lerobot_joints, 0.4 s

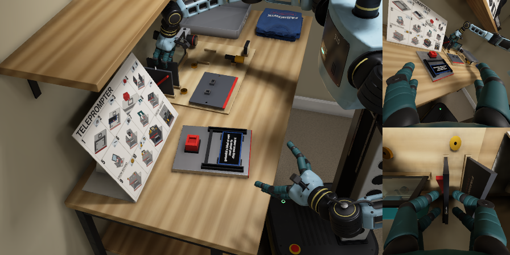R joints 84 43 -93 62 79 -71 -47, 635 -352 131, 24 -9 -97, 37 93 1, 23, tips 18 -20 130, 19 19 130, -19 19 130, -19 -19 130. L joints 107 133 -129 125 -31 59 -157, 313 292 214, 48 -85 -20, -68 -51 53, 112, tips 19 66 131, 19 -66 131, -19 -66 131, -19 66 131. Torso joints 703. Base. Camera 521 958 1024, 1 -72 -69, -100 3 -5
{"right_j1.pos": 84.0, "right_j2.pos": 43.3, "right_j3.pos": -92.6, "right_j4.pos": 62.1, "right_j5.pos": 79.5, "right_j6.pos": -70.8, "right_j7.pos": -47.2, "right_grip.pos": 20, "right_thumb_x.pos": 18.4, "right_thumb_y.pos": -20.2, "right_thumb_z.pos": 129.9, "right_index_x.pos": 18.6, "right_index_y.pos": 18.5, "right_index_z.pos": 129.8, "right_middle_x.pos": -18.6, "right_middle_y.pos": 19.5, "right_middle_z.pos": 129.8, "right_ring_x.pos": -18.6, "right_ring_y.pos": -18.6, "right_ring_z.pos": 129.8, "left_j1.pos": 107.2, "left_j2.pos": 132.9, "left_j3.pos": -129.3, "left_j4.pos": 125.3, "left_j5.pos": -30.8, "left_j6.pos": 59.2, "left_j7.pos": -156.7, "left_grip.pos": 100, "left_thumb_x.pos": 18.6, "left_thumb_y.pos": 66.0, "left_thumb_z.pos": 131.1, "left_index_x.pos": 18.6, "left_index_y.pos": -66.1, "left_index_z.pos": 131.0, "left_middle_x.pos": -18.6, "left_middle_y.pos": -66.1, "left_middle_z.pos": 131.0, "left_ring_x.pos": -18.6, "left_ring_y.pos": 66.1, "left_ring_z.pos": 131.0, "t1.pos": 703.3, "forward.pos": 0.0, "left.pos": 0.0, "turn_left.pos": 0.0}

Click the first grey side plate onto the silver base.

{"right_j1.pos": 82.5, "right_j2.pos": 42.2, "right_j3.pos": -92.5, "right_j4.pos": 60.0, "right_j5.pos": 79.2, "right_j6.pos": -69.1, "right_j7.pos": -47.9, "right_grip.pos": 20, "right_thumb_x.pos": 18.4, "right_thumb_y.pos": -20.0, "right_thumb_z.pos": 130.5, "right_index_x.pos": 18.6, "right_index_y.pos": 20.0, "right_index_z.pos": 130.5, "right_middle_x.pos": -18.6, "right_middle_y.pos": 19.7, "right_middle_z.pos": 130.9, "right_ring_x.pos": -18.6, "right_ring_y.pos": -19.7, "right_ring_z.pos": 130.6, "left_j1.pos": 107.3, "left_j2.pos": 132.9, "left_j3.pos": -129.3, "left_j4.pos": 125.3, "left_j5.pos": -30.8, "left_j6.pos": 59.2, "left_j7.pos": -156.7, "left_grip.pos": 100, "left_thumb_x.pos": 18.6, "left_thumb_y.pos": 66.1, "left_thumb_z.pos": 131.0, "left_index_x.pos": 18.6, "left_index_y.pos": -66.1, "left_index_z.pos": 131.0, "left_middle_x.pos": -18.6, "left_middle_y.pos": -66.1, "left_middle_z.pos": 131.0, "left_ring_x.pos": -18.6, "left_ring_y.pos": 66.1, "left_ring_z.pos": 131.0, "t1.pos": 703.3, "forward.pos": 0.0, "left.pos": 0.0, "turn_left.pos": 0.0}
